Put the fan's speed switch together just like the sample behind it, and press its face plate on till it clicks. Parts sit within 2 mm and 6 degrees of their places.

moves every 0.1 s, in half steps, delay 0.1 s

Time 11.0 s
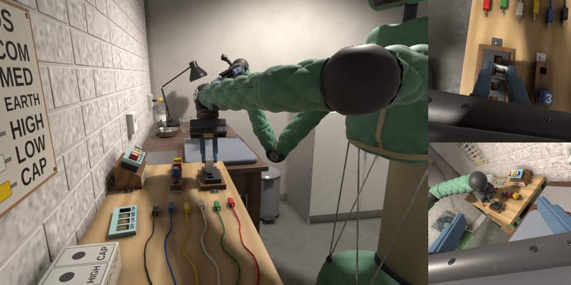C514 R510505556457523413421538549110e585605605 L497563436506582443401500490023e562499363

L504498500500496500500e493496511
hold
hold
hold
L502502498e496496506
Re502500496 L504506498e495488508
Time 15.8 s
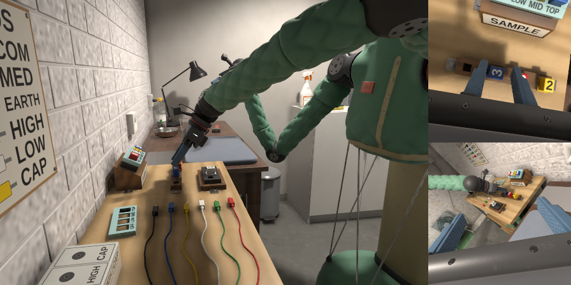C514 R510505556457523413421538549110e585605605 L468565443443582493487500599037e571472354

hold
hold
L504504498
L504510498
L504516498
L504518498
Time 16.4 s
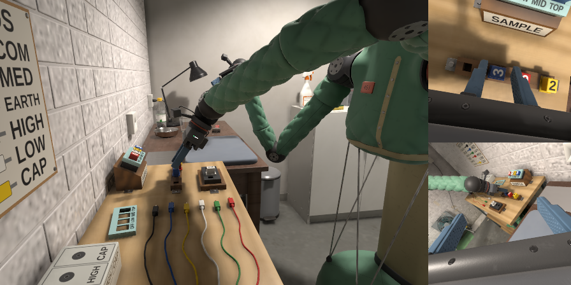C514 R510505556457523413421538549110e585605605 L468567443443582492487500599037e571474354

L504516498
L502512498
L502506498
L502502500
hold
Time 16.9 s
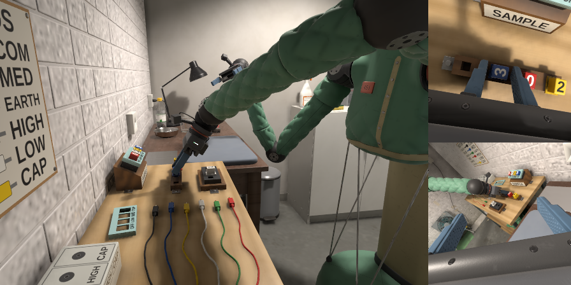C514 R510505556457523413421538549110e585605605 L468571443444582492487500599037e570476354

hold
L502496498500500500463
hold
hold
hold
hold
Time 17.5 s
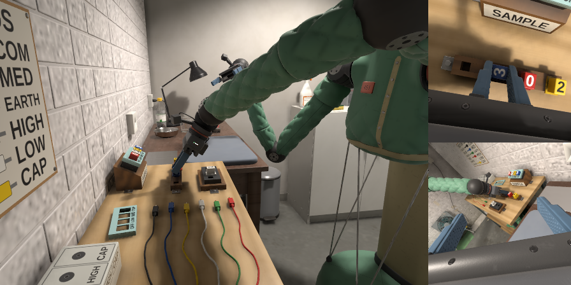C514 R510505556457523413421538549110e585605605 L468571443444582492487500599023e570476354

hold
L504484500
L504468500e498486506
L504448500500502500500e504474502
L506436502500508500500e510474495
L512442503500520500500e517480485
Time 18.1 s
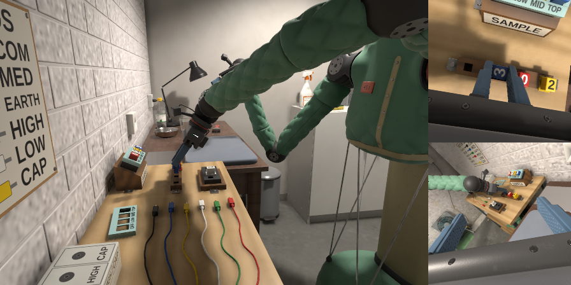C514 R510505556457523413421538549110e585605605 L469561443443582494490500599023e573470353

L523460506500536500500e524488474
L531480510502550500500e529498466
L535492511502562500500e531506462
L539498513502568500500e529510464
L539498513500566500500
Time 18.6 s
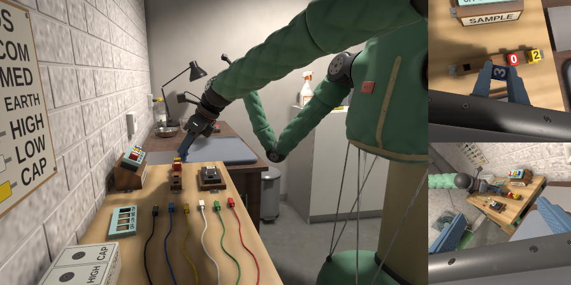C514 R510504556457523413421538549110e585605605 L477556446447582521537500593023e582467343

L539498515500564500500
L539498515502564500500
L539498511502564500500
L539498511500562500500
L539498511500562500500
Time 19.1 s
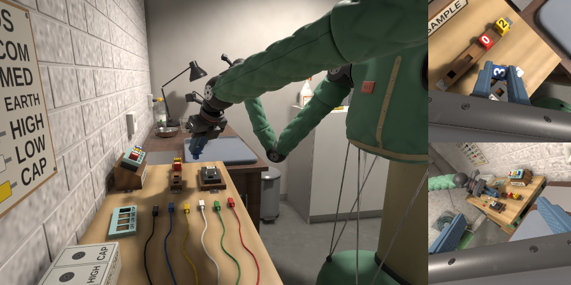C514 R510505556457523413421538549110e585605605 L487556450468582547583500556023e587476335

L541500513500564500500
L537510509500556500500
L529522506502544500500e488552505
L518526505502526500500e488538507
L508522501500512500500
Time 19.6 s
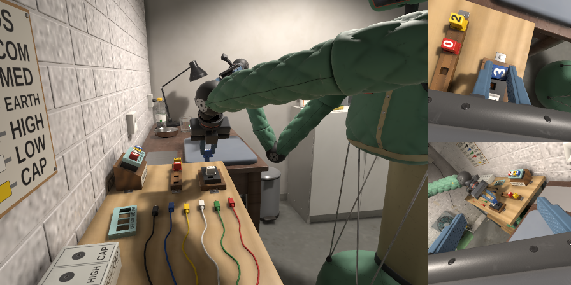C514 R510505556457523413421538549110e585606605 L494560452491582557599500516023e587488333

L504514500
hold
hold
hold
L502500498
L502504498
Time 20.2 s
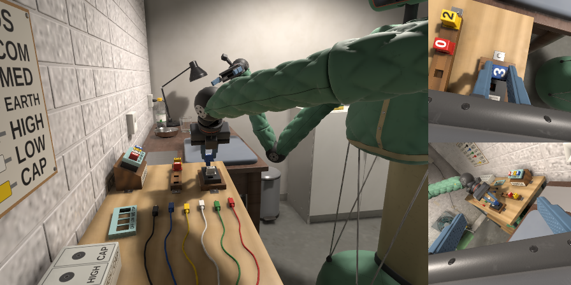C514 R510505556457523413421538549110e585606605 L495563452493582557599500513023e586491333

L502508498
L502508498
L502510498
L502512500
L502514500
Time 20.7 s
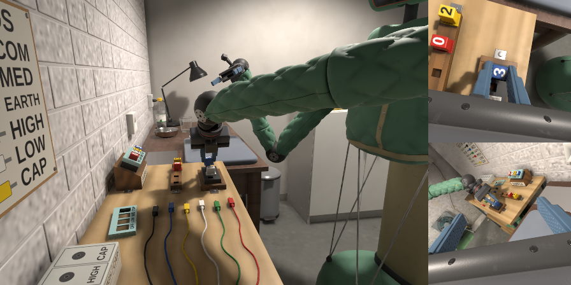C514 R510505556457523413421538549110e585606605 L495566452493582557599500513023e586493333

L502512500
L502508500
L500504500
hold
L500498500500500502500
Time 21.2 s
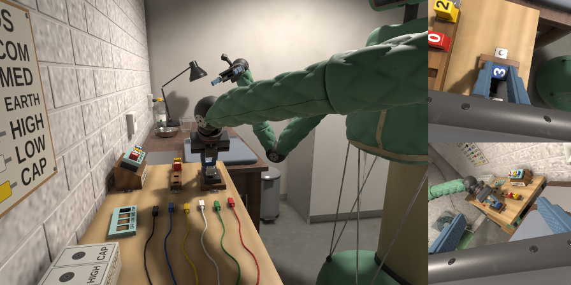C514 R510504556457523413421538549110e585606605 L495569452493582556599499513023e586494334

hold
hold
L500498500500500500514
hold
hold
L502498500
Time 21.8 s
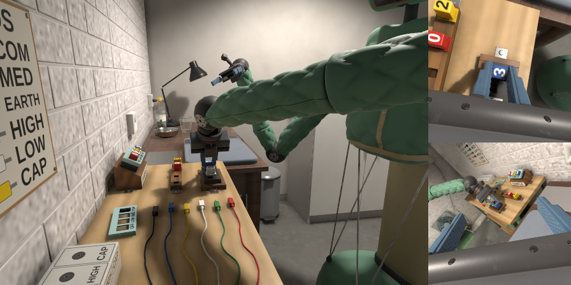C514 R510505556457523413421538549110e585606605 L495569452493583556599499513031e585494334

hold
hold
hold
hold
L502484498
L502472500
